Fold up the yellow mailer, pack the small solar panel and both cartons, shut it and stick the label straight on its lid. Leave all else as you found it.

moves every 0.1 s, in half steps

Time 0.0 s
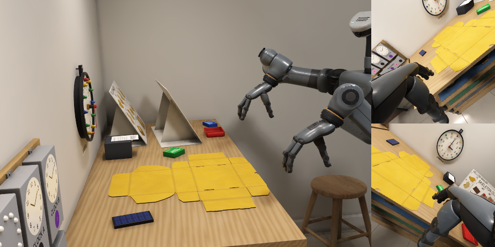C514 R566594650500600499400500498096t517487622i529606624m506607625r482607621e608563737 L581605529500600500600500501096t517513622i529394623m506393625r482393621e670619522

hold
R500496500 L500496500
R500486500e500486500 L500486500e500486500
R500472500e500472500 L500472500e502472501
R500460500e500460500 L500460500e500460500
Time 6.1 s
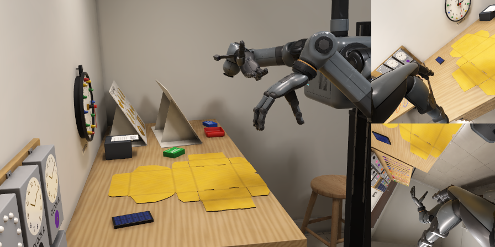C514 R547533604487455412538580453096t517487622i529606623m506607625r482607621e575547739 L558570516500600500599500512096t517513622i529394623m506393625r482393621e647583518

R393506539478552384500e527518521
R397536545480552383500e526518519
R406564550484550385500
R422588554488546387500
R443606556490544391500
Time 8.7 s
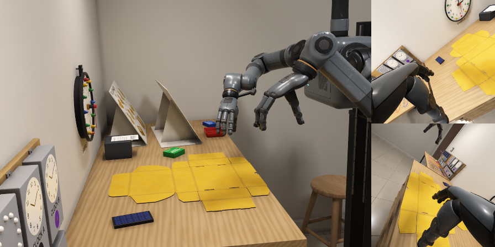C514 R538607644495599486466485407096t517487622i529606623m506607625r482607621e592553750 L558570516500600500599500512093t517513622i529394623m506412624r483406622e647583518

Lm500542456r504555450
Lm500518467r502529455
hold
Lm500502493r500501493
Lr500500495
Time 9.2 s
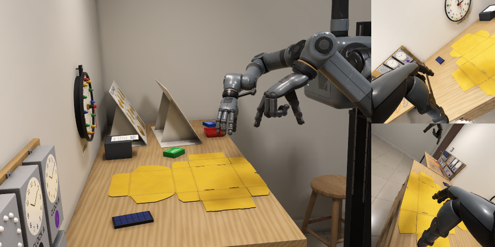C514 R538607644495599486466485407096t517487622i529606623m506607625r482607621e592553750 L558570516500600500599500512071t517513622i529395624m506456578r487460571e647583518

Rm500499500 Lr500499496
Rm500488501r501494501 Lr500499497
Rm500457489r503467498
Ri500499500m500443465r505439475
Rm500458456r504447454
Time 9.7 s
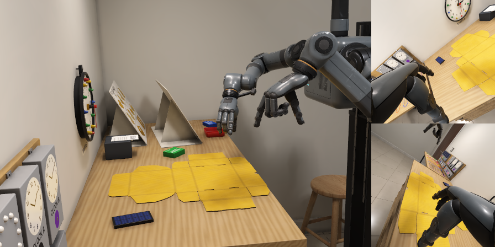C514 R538607644495599486466485407080t517487622i529605624m506562611r485568616e592553750 L558570516500600500599500512071t517513622i529395624m506456575r487460567e647583518

Rm500481467r501472452
Rm500495486r500493475
Rm500498493
Rr500500495
Rt500505501i499490501 L492508516500506500500t500498501i500502501
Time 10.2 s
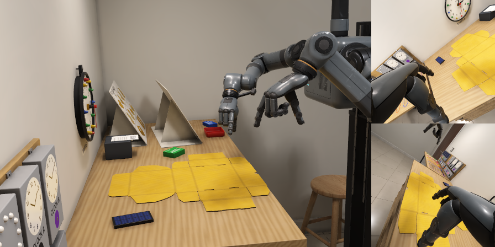C514 R538607644495599486466485407071t517487622i529605624m506544576r487540570e592553750 L558570516500600500599500512071t517513622i529395624m506456575r487460567e647583518

Rt500510502i499485501 L473524547500520500500
Rt500511501i499485496 L460536571500532500500
R500500500t500511499i499487489 L455538580500536500500
Rt500511494i499487486 L455538580500536500500
Rt500513487i499489490 L456540579500536500500
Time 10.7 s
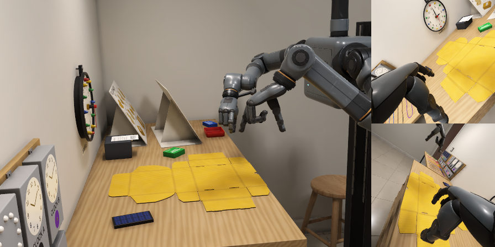C514 R538607644495599486466485407041t517504622i527580614m506544575r487540567e592553750 L548579534501600500599499484068t517511623i529397624m506456575r487460567e642584519

Rt500512486i499490495 L456540579500536500500
Rt500510490i500498498 L455538580500534500500e455508508
Rt500510495i500496499 L455538580500534500500
Rt500501501i500496499m500500499 L455538580500536500500
Rt500501500i500499500 L456540579502536501500
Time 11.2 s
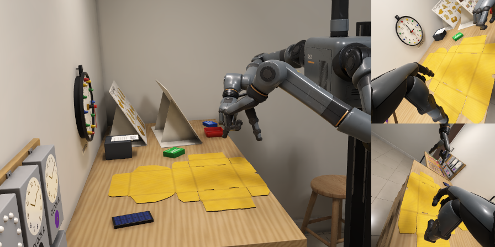C514 R538607644495599486466485407021t517520608i526570609m506544575r487540567e592553750 L536590556501600499588498452068t517511623i529397624m506456575r487460567e630585520

Rt500503499i500499500 L456540579502534501500
Ri500496499m500500499r500500499 L456538579500534500500
Rt500501499i500499500m500500501r500500501 L456538579500536500500
Rt500502500i500498500m500500501r500500501 L455540580502536501500
Rt500500501i500502501 L455540580502534501500
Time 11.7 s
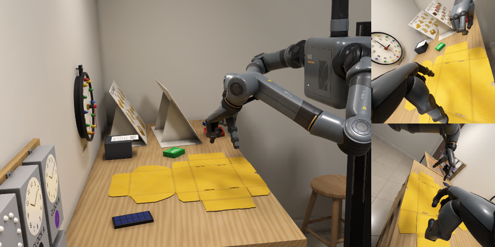C514 R538607644495599486466485407017t517522607i526568608m506544575r487540567e592553750 L524601578501600498567498426068t517511623i529397624m506456575r487460567e613585527

L464530563500528500500
L483514532
R503500499
L501500498501500503500
hold
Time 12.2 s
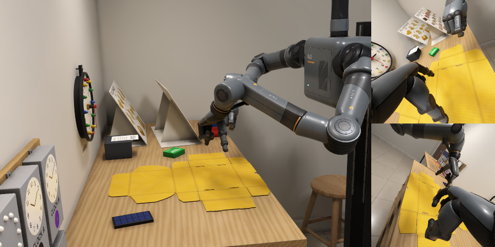C514 R539607644495599486466485407018t517523608i526569609m506544575r487540567e592553750 L519605587501600498557498418068t517511623i529397624m506456575r487460567e606585531

hold
R499500502
hold
hold
R499542502 L500540500
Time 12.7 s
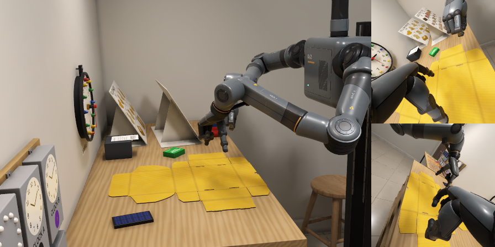C514 R539607644495599486466485407018t517523608i526569609m506544575r487540567e592553750 L519605587500600498557498418068t517511623i529397624m506456575r487460567e606586531

R495584504 L498580504
R493596505 L496596507
R493590505 L494592506e517528520
R498572504 L496576503500500500500e513524518
R501552503 L501558503
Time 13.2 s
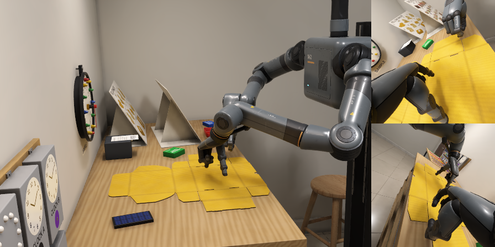C514 R537630645495599486466485407018t517523608i526570609m506544575r487540567e594565747 L518628588501600498557498418068t517511623i529397624m506456575r487460567e611592535

R502544501 L500546500
R500540500 L500538500
R500526500 L500522500
hold
hold
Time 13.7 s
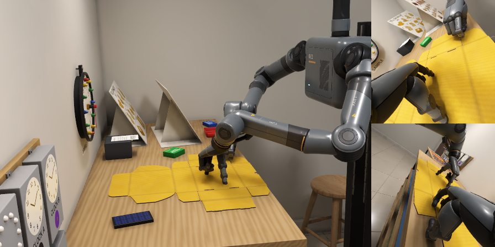C514 R538637645494599487466485407017t517523607i526570609m506544575r487540567e594569746 L518633588499600500557501418068t517511622i529397624m506456575r487460567e612594536

hold
R500508487 L501520498
R501506476 L501522498
R501506480 L501524498t500499500
R501504489
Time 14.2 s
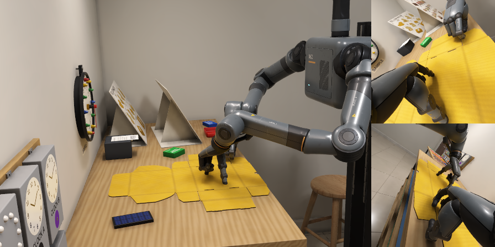C514 R538637643494599487466486407018t516522608i526570609m506544575r487540567e594571744 L518633588499600500557501418068t517512622i529397625m506456575r487460567e612594536

R500496491491500500500t502500501 Lt501498501
R499486493485500503500
R499478493476502507500t503502500
R499472493468502510500t504503499 Lt501497501
R500470491467500512500t504504498
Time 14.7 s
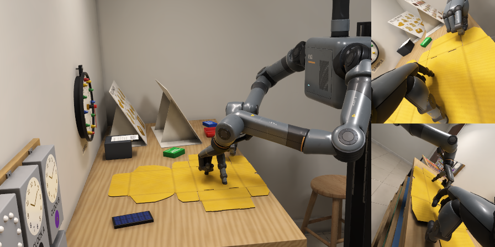C514 R538633642489595471467469411021t516519610i526570609m506544575r487540567e598569747 L518633588499600500557501418068t516512622i529397625m506456575r487460567e612594536

R501470489468500510500
R499470484473500508500t503506498
R500470479481500506500t503506498 Lt502497501
R499472472487500502500t502506498 Li500499499
R501474464493500501500 Lt502496501
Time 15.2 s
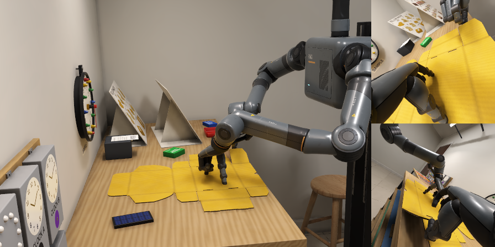C514 R539624638482586453470449419018t518523606i526570609m506544575r487540567e599565750 L517633588498600500557501418068t516511622i529397624m506456575r487460567e612594536

R501476451504500497500t502504499 Lt503496501
R500482441514500494500t501502501
R499498438524502490500 Li500503501
R499514438531502489500t500497504 Lt503496501i499505502
R498528444532502487500t499495504 Li499507502
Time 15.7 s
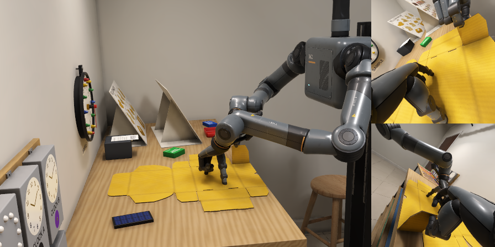C514 R540621624488594467468465412013t519527606i526570609m506544575r487540567e596583738 L518633588499600500557501418069t516511622i529395624m506456575r487460567e612594536

R499528452531500489500t499496503 L502522501i499509503
R500536457524500493500t499497503 L502522501496500495500t504495501i499511503
R500542457516500495500 Li499511503
R500548462509500496500 Li499511503
R500550470t500499500 Li499512502
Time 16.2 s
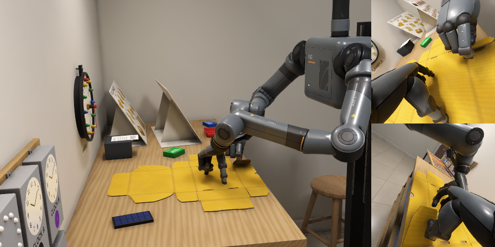C514 R541632613495599486466486407018t518522610i526570609m506544575r487540567e587590723 L517633588499600500557501418066t518510622i529398625m506456575r487460567e612594536

R499534481t500500499 Lt501496500
R498506495 L504524497i499511502
R497470510t500501500 Li499511502
R495430522 Li499511502
R493412539 Lt499498501i499512503
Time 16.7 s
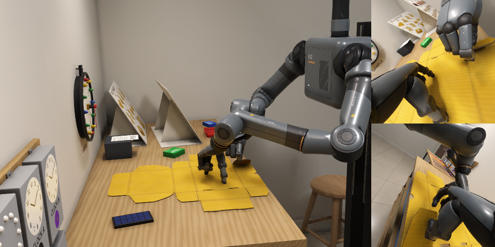C514 R541627613495599486466485407018t517522608i526570609m506544575r487540567e586589724 L517633589499600501557501418064t519508622i529399625m506456575r487460567e612594536

R490418549 Li499513503
R479436552
R463458548 L506526494i499512502
R438492540 Lt499497500i499511502
R415518532 Lt498497500
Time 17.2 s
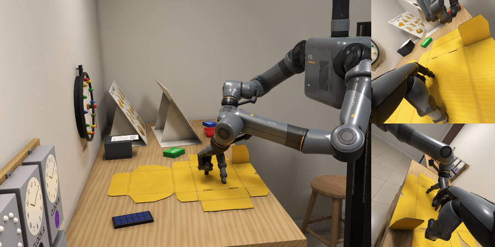C514 R533613626495599486466485407018t517522608i526570609m506544575r487540567e584577734 L517633589499600501557501418063t518508622i528401626m506456575r487460567e612594536

R405530529
R406532527 Li499511502
R406532527
R404532528502500501500
R404534528 Lt498497501
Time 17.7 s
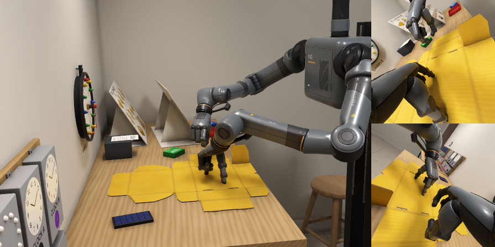C514 R508620635495599486466485407018t517522608i526570609m506544575r487540567e577574729 L517633589499600501557501418063t518508622i528400625m506456575r487460567e612594536

R406534527
R406532527
R413530527
R446520517 Lt497498500
R479508505 Li499512502
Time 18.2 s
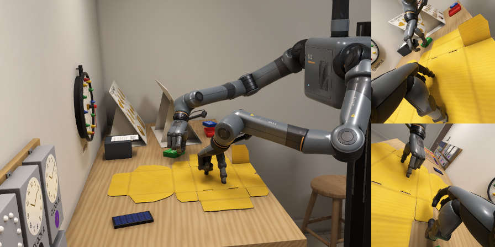C514 R487627641496599485466485407018t517522608i526570609m506544575r487540567e569574718 L517633589499600501557501418063t518508623i528401625m506456575r487460567e612594536

Lt497497500
hold
hold
hold
R496504500
R494506499
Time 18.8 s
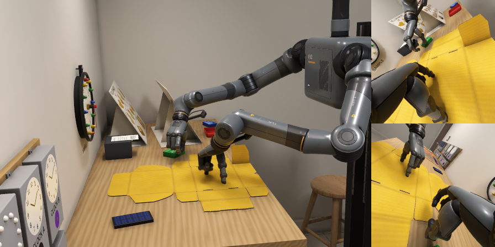C514 R486627642495599486466485407018t517522608i526570609m506544575r487540567e569574718 L517633589499600501558501418063t517508623i528400625m506456575r487460567e612594536

hold
R495504497
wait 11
Lt498498500
hold
hold
hold
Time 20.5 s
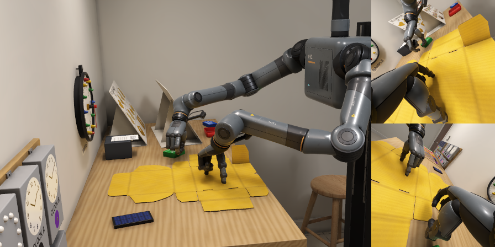C514 R486628642495599486466485407018t517522608i526570609m506544575r487540567e569574717 L517633589499600501557501418063t517508622i528400625m506456575r487460567e612594536

R499522497500502500500
R501542494
R501548489500502500500
R500542487
R499528484502502501500
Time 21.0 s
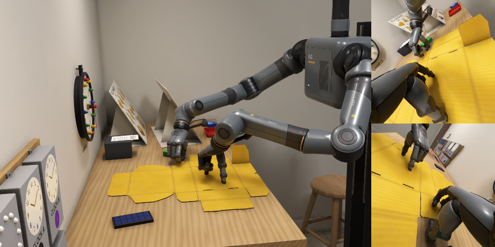C514 R486636640494599486464485408018t517522607i526570609m506544575r487540567e569577715 L517633589499600501557501418063t517508622i528400625m506456575r487460567e612594536

R501514478
R501512480
R500510487496500498500
R499502488491500500500t501502500
R499492488485500503500t502502500 Lt499498500
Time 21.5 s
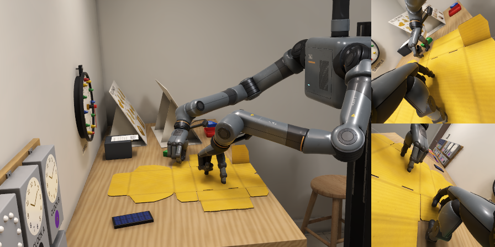C514 R487636638493598483464482408019t515521608i526570609m506544575r487540567e570578714 L517633589499600501557501418063t517508622i528401625m506456575r487460567e612594536

R500482487477500508500 L504526493
R500474487469500511500t503504499
R502472488467500512500 L505526496t500497501
R500472487468500510500t504505498
R500472482473500508500
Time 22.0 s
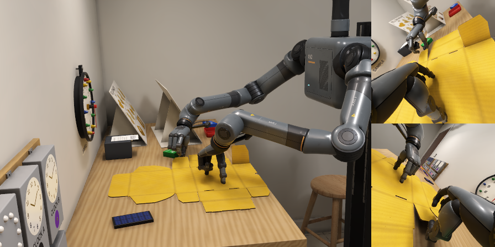C514 R487628636484590459467455417019t516521608i526570609m506544575r487540567e576583718 L517633589498600501557502418061t516507623i528404626m506456575r487460567e612594536

R501474478481500506500t504506498 Lt500498500
R501476469486500504500
R503476461t504505500e495496497
R504480446505500496500 Lt501498500
R502488436515500492500
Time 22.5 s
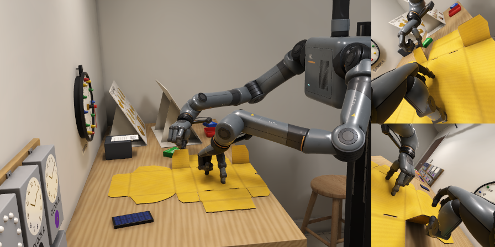C514 R487619628482588455468452418012t519529604i526570609m506544575r487540567e575582718 L517633589498600501557502418060t516507622i528404626m506456575r487460567e612594536

R503504431524498490500t502498503 Lt501498501
R503522434529500488500t500495504
R501534442532500487500t499494504
R499530450531500489500t498496502 Lt501499500
R499536454525500491500t498497501
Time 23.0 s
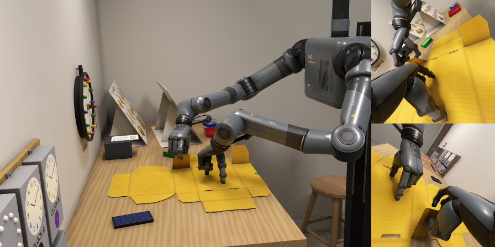C514 R489626613493598480465479409017t519523608i526570609m506544575r487540567e565576705 L517633588498600501557502418060t517506623i528403626m506456575r487460567e612594536

R498542456516500495500t499498501 L506528497t501500500
R497552462510500498500 Lt502500500
R498552470t499499500
R498534483
R500512496t499500500 Lt502499500
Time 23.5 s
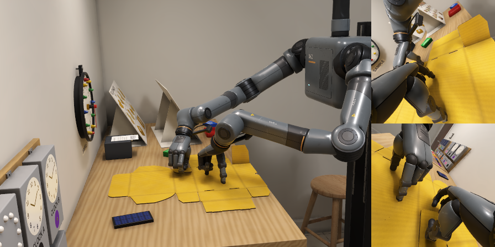C514 R489634606494599487464485408018t517522607i526570609m506544575r487540567e563576694 L517633589498600501557502418060t517507622i528404626m506456575r487460567e612594536

R498480504 L505528496
R496444516
R494422533e493472548
R494424545e494468554
R493428551t501501500
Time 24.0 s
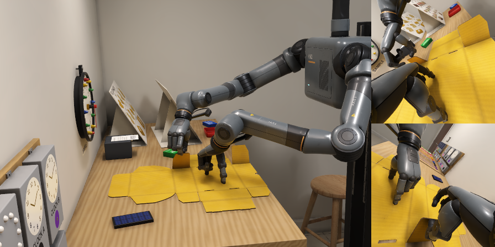C514 R489618614494599486464485408018t517522608i526570609m506544575r487540567e562572703 L517633588498600501557502418060t518507622i528403626m506456575r487460567e612593536

R492438550
R493464530
R495490509
hold
hold
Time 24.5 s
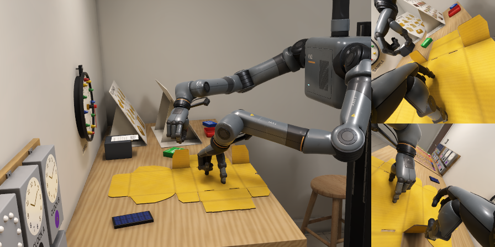C514 R488610619494599486464485408017t518523608i526570609m506544575r487540567e562568709 L517633588498600501557502418060t518507622i528403626m506456575r487460567e612594536

hold
hold
Lt500499500
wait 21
R502502496t500499500i500501500 L506522497
R523502483504502497500t500494500i501506500 L506498497
R545502470507504495500t500488504i501512504 L506470497
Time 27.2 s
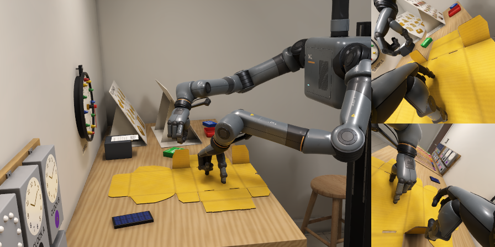C514 R490611618495599487464486408020t517521608i526572609m506544575r487540567e562569710 L518632588500600501557501418059t518506622i528405626m506456575r487460567e612593536

R560498464509504496500t499485511i501515512 L506448492t499503501
R565494462509504496500t499484514i501515514 L509444487t499497502i500498500
R564496461509504496500t499483511i501516510 L521464473502502501500t499488497i500498498
R561500462509504496500t500483504i501512504 L530486460505504503500t500487496i500501495
R557504465509504496500i501507501 L535502446505504503500t500490492i500503494
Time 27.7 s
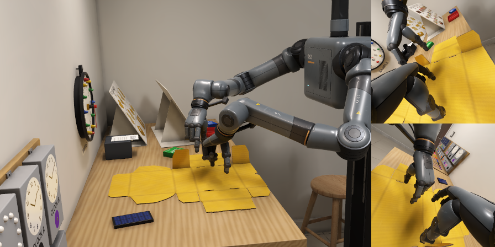C514 R507610608499600496459496409060t516495624i528598625m506544575r487540567e562570708 L522622582499600501556501417046t517496621i527412625m506456575r487460567e616591531

R551508468509504496500i501505500 L540508442505504503500t501490487i500506489
R538518475506504497500 L543510441505504503500t500495493i499509486
R525530486 L542510443505504503500t500495493i500505492
R513542493 L537510447505504503500t500492496i500506495
R506550497 L532510453505504503500t500490497
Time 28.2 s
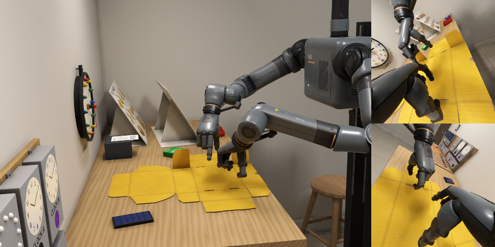C514 R516617602501600501457502410066t516490623i529601625m506544575r487540567e563574704 L533625567496600506553507415029t517485609i527422611m506456575r487460567e631589524

R501552498 L530510457504502502500t500497498
R500552500 L531508455504502502500t500497499i500504499
R500552500 L532508456505504503500t500498500i500505500
R500548500 L532508456
R499544502 L531508455504502502500t500501500i500502500m500500499
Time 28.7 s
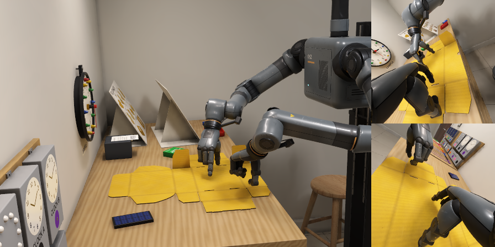C514 R516631602501600501457502410066t516490623i529601625m506544575r487540567e566579703 L541627555493599510550512414019t517478608i526429609m506456575r487460567e642587521

R500540500e505508496 L529508459505504503500t500495499i499506498m500500497r500500498
R500524500 L518506475t500499500i500501500m500500499r500501500
Ri501503499 L505504491501500498500t500497499i500504499r500500499
Ri500503499 Lt500501501i500497501m500500502r500500501
Rt501501501i500504499 Lt500501500
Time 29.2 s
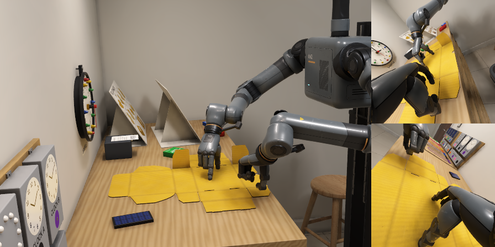C514 R516634602500600500457500410067t516488622i528601625m506544575r487540567e567580703 L546628549492599513549515414014t517476607i526433608m506456574r487460566e646586521

hold
Ri500504499 Lt500501500
Ri500504499 L494502499
Rt501501501i500505499
hold
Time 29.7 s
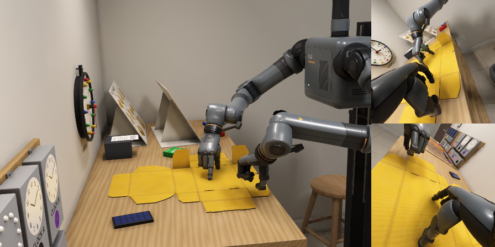C514 R516634602500600500457500410067t517489622i529602625m506544575r487540567e567580703 L545628549492599513549515414017t517477607i526430609m506456575r487460567e646586521

hold
R502520501 L498524499
R502520501503500499500 L498544499
Rt502502501 L500548500
Ri501504499 L500542504
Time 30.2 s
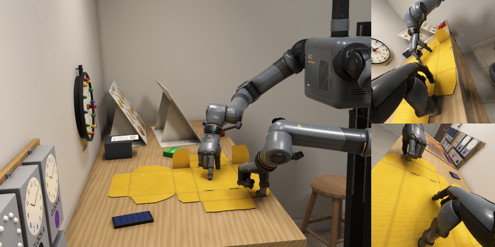C514 R516634602500600500457500410068t517489622i529603625m506544575r487540567e567580703 L545635549493599513549515414017t517477607i526430609m506456575r487460567e646588522

L498526512
Rt501503501i500499500m500500499r500500499 L497510519
Rt500507502i499493502m500500497r500500497 L496508516
Rt501506502i500495502 L498506512t501500501
R501522503t501504501i500497501m500500497r500500497 L496498512508502502500
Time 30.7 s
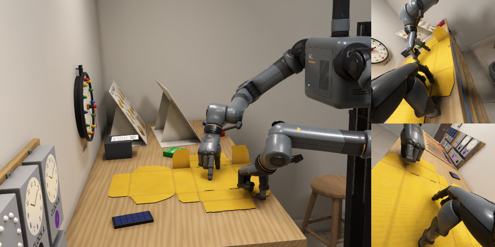C514 R516634602500600500457500410067t516489622i529601625m506544573r487540565e567580703 L546637551492599512549514414019t516478608i526430609m506456575r487460567e646589523

Ri500499500m500500497r500500497 L496490512515502506500
Rt501503501m500500498 L497482510523500512500t503497500
Rr500501500 L497474510530500516500t502496499
Rm500500501 L499472511532500517500t502495498
Rt502505502i500501500r500500501 L499472511530500516500t502494497
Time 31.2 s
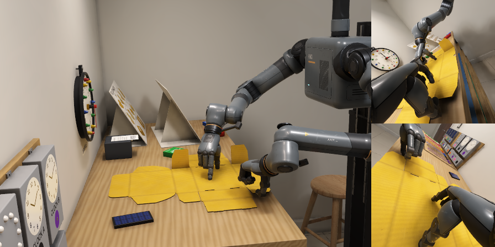C514 R516634602499600499457499410067t515487622i528599626m506544570r487541563e567580703 L545631553482593532545537419020t517480609i526430609m506456575r487460567e649592526

Rt502507502i500499500m500500499r500500499 L497474514525500513500
R502522501i500499500 L497474510518500509500t500500499
Rt502504501i500499500 L498472517511500506500t499501501
L495472527t499502501
Rt501503501i500501500m500500501r500500501 L493476539495500497500
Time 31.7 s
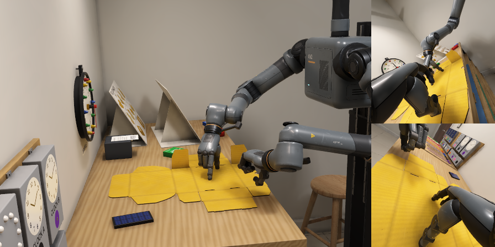C514 R516634602500600499457499410067t515489622i528601625m506544569r487541562e567580703 L545622559474586545541551425017t517477608i526430609m506456575r487460567e651594529

Rt501502501 L492482550487500491500
Rm500500502r500500502 L492496554478498486500
Rt502502501 L492510554472498485500
Rm500500502 L491522552470500484500
Rt502502501 L491532547473500483500
